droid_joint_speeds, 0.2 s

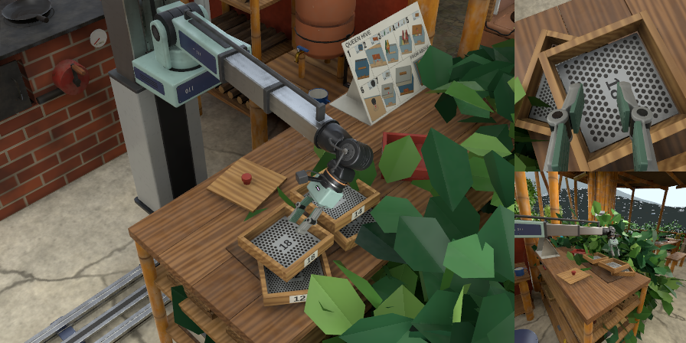R joints 8 89 191 184 -40 -98 -79, 822 -257 974, -24 -61 -76, -93 37 1, 34. Torso joints 671. Base. Camera 1552 -1044 2082, -56 50 -66, 69 72 -4

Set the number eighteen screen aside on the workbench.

[0.01, 0.02, 0.002, 0.002, -0.04, 0.43, -0.54, 0.64, 0.000, 0.000, 0.000, 0.00]
